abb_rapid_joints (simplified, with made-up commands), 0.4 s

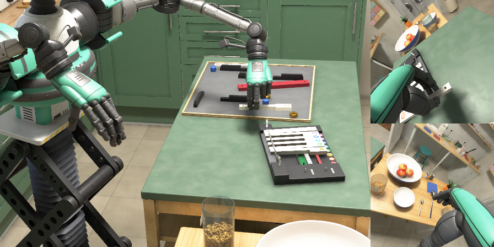R joints 56 94 -23 127 -92 81 -145, 403 -332 339, 1 0 -100, 100 1 1, 96, tips 15 -12 123, 21 106 124, 4 106 125, -13 107 122, -28 104 102. L joints 88 79 -99 86 128 -59 -75, 462 387 88, 1 -1 -100, -39 92 -1, 8, tips 15 -35 124, 23 -58 125, 6 -59 125, -10 -42 56, -22 -42 51. Torso joints 299. Base. Camera 1086 -1215 915, -42 78 -46, 89 45 -4
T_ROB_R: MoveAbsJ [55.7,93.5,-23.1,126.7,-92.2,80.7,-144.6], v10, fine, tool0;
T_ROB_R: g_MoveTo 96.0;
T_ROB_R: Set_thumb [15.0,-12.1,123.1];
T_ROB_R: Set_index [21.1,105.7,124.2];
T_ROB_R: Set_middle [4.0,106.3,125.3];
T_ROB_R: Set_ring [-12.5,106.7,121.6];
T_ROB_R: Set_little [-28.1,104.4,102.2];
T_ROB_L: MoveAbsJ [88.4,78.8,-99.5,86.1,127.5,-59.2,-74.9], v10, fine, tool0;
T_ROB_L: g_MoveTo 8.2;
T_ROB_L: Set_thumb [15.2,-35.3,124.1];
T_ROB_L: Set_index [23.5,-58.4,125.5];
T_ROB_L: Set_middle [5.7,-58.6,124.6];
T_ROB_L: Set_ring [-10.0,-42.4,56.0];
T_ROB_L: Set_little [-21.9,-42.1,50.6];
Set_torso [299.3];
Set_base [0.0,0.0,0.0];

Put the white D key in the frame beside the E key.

T_ROB_R: MoveAbsJ [55.8,93.4,-22.9,126.6,-92.1,81.0,-144.6], v10, fine, tool0;
T_ROB_R: Set_thumb [14.9,-12.0,123.1];
T_ROB_L: MoveAbsJ [90.5,60.3,-101.4,75.6,127.1,-53.3,-65.9], v400, fine, tool0;
T_ROB_L: g_MoveTo 0.0;
T_ROB_L: Set_thumb [17.2,-52.0,118.2];
T_ROB_L: Set_index [21.9,-49.3,122.4];
T_ROB_L: Set_middle [5.4,-52.0,122.1];
T_ROB_L: Set_ring [-10.5,-41.9,56.7];
T_ROB_L: Set_little [-21.3,-41.3,50.9];
Set_torso [298.1];
Set_base [0.0,-0.1,0.0];
